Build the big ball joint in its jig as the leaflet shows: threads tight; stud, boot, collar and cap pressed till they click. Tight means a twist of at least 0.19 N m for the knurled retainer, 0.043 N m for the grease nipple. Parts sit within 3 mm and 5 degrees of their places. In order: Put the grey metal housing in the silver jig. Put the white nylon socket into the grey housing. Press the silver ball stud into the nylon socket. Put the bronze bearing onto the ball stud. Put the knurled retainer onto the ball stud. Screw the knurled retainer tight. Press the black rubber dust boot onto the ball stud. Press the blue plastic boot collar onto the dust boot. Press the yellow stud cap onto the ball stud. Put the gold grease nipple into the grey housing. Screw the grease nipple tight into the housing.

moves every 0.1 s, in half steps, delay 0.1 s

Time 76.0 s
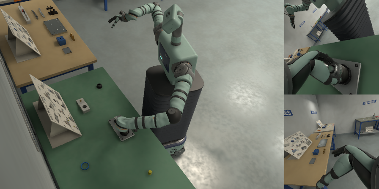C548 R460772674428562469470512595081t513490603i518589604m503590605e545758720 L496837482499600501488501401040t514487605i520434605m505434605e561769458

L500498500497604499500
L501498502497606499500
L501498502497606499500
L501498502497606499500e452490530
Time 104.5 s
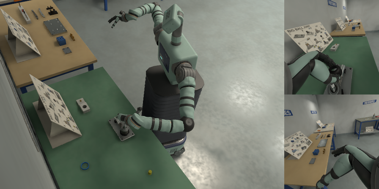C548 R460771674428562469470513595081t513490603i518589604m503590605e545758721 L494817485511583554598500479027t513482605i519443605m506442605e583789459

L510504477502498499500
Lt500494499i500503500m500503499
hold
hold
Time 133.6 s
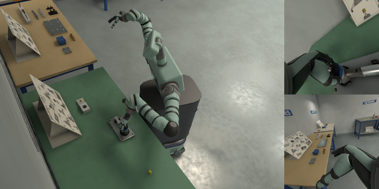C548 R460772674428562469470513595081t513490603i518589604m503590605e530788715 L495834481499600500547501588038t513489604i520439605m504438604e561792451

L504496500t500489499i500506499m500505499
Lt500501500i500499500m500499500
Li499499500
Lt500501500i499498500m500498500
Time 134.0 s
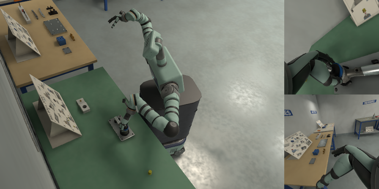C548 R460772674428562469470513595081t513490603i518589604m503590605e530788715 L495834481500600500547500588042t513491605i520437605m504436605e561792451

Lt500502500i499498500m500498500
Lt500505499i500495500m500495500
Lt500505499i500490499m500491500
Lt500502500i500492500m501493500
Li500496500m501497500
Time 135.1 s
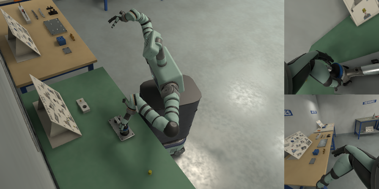C548 R460772674428562469470513595081t513490603i518589604m503590605e530788715 L495834481500600500547500588054t513494604i520427605m505427605e561792451

L535456472496486509500t500494500i500508500m500508500
L557464450493476513500i500511500m500510500
L565476430492472515500t500495500i500505500m500505500
L561488418491470516500t500496500i500504500m500504500
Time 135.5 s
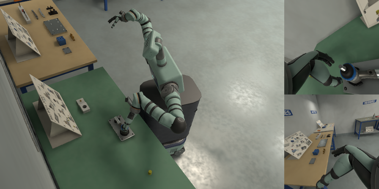C548 R460772674428562469470513595081t513490603i518589604m503590605e530788715 L502826475494600497537505593043t513490604i520434605m505434605e573781453

L551496412491470514500t500496500
L542502408495468512500t500496500
L538506405498468513500i500502500m500502500
L540510404500468513500t501488498i500507499m500506499e533482523
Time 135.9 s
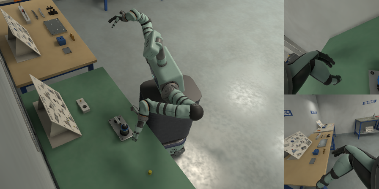C548 R461772674428562469470513595081t513490603i518589604m503590605e530788715 L513825456484598489513514598034t513485604i520438605m505438605e592765464

L545512406503468514500t500498500i500501500m500501500e527490517
L549512409507468512500t499501500i500499500m500499500e522492516
L555514412508470511500t499505501m500497501e519492515
L559518419507472514500i500498500e519494515
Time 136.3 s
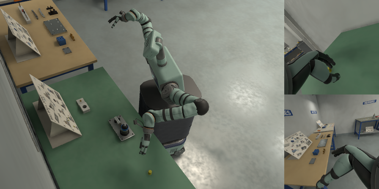C548 R460772674428562469470513595081t513490603i518589604m503590605e530788715 L522828435477597487488511599027t513480604i520440605m505440605e599761470

L564520428507474514500e518496513
L564524437508476511500e514500509
L548526454506482508500
L527526474503488505500
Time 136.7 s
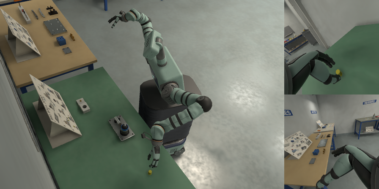C548 R460772674428562469470513595081t513490603i518589604m503590605e530788715 L536833418470595488468502595032t513483604i520439605m505438605e604760473

L511514490
L504502498
L503498501500498500500
hold
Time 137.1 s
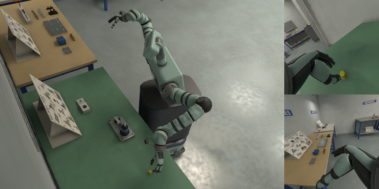C548 R460772674428562469470513595081t513490603i518589604m503590605e530787715 L539837415468594488464500593032t513483604i520438605m505438605e603761472

hold
L496516497
L491536496
L488544495
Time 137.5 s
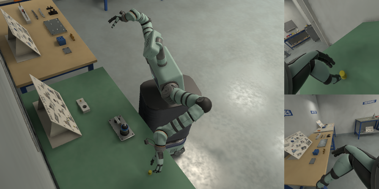C548 R460772674428562469470513595081t513490603i518589604m503590605e530787715 L539838415469594487463500593032t513483604i520438605m505438605e602761471

L491540496
L492532497
L496522500
L498510501
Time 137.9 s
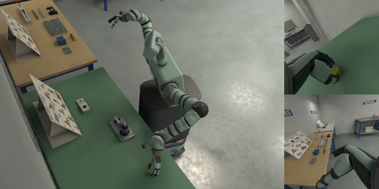C548 R460772674428562469470513595081t513490603i518589604m503590605e530788715 L536847413469594488463500593032t513483604i520438605m505438605e598765466

hold
hold
hold
L501494502t500497500i500502500m500503500
Lt500495500i500505500m500505500
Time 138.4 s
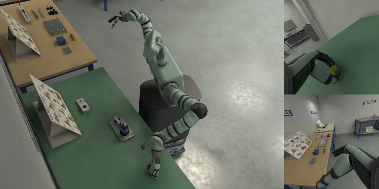C548 R460772674428562469470513595081t513490603i518589604m503590605e530788715 L536849413469594487463500593032t513483604i520438605m505439605e597766465

Lt500495500m500505500
Lt500495500i500505500m500505500
Lt500496500i500505500m500505500
Lt500496500i500505500m500506500
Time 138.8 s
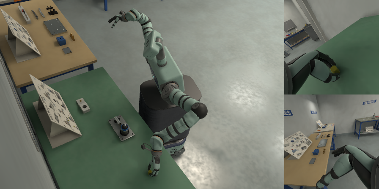C548 R460772674428562469470513595081t513490603i518589604m503590605e530787715 L536849414469594487463500593020t513477604i520444605m505445606e597766466

Lt500496500i500505500m500506500
Lt500501500i500505500m500501500
Lt500498500i500501500m500502499
Lt501490497i499503498m500505497
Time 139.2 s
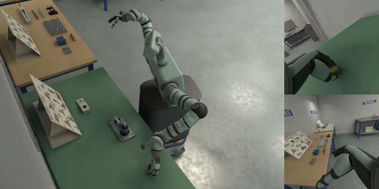C548 R460772674428562469470513595081t513490603i518589604m503590605e530787715 L536849414469594487463500593016t513477605i520449606m505448606e597766466

Lt502482494i499505497m499508496
Lt501484495m499507497
Li499506498
Lm500508497
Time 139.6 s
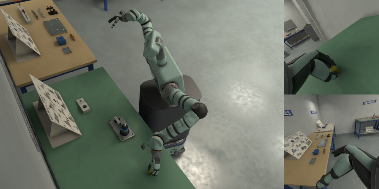C548 R460772674428562469470513595081t513490603i518589604m503590605e530787715 L536849414469594487463500593013t513474604i520448605m505449605e597766466

hold
hold
L498480501498502501500
L489464501496506500500
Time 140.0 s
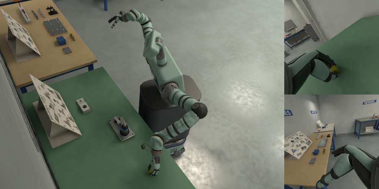C548 R460772674428562469470513595081t513490603i518589604m503590605e530787715 L536848414469594487463500593013t513474604i520448605m505449605e597766466

L462462502492512497500
L432466504488518495500t500485495i499507498
L415468502486522494500
L410470500485526497500t500484495i499508498
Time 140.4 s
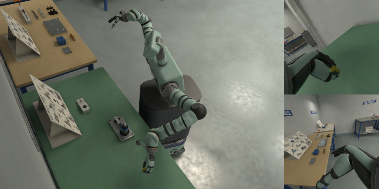C548 R460772674428562469470513595081t513490603i518589604m503590605e530787715 L525841414470594484473508596013t513474604i520448605m505449605e596766464

L412472496485528497500t501482494m500510496
L422476494485526497500t501481493i499509497
L443486494488520499500m499511495
L463494495492514502500t502481493
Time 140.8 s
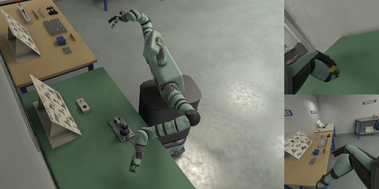C548 R460772674428562469470513595081t513490603i518589604m503590605e530788715 L506836412470593480493519598013t513474604i520449605m506448606e588773458

L482496496496508502500
Lt501487496i498505498m500508496
hold
hold
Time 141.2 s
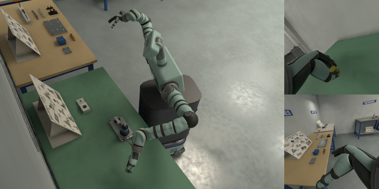C548 R460772674428562469470513595081t513490603i518589604m503590605e530788715 L502836411468593480498521598013t513474604i520449605m505448606e585775457

L501500502
R500500500e500496500 Le495504496
Re505490504 Le496498493
Re510484506 L503498501e494492492
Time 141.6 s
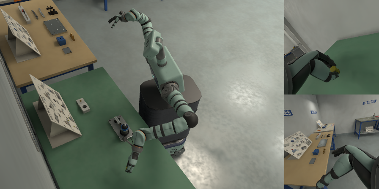C548 R460772674428562469470513595081t513490603i518589604m503590605e530787715 L502836411468593480498521598013t513474604i519449605m506448605e585775456

Re514478506 Le491488491
Re517476507 Le489488492
Re517474507 Le489486492
Re515474508 Le489486492
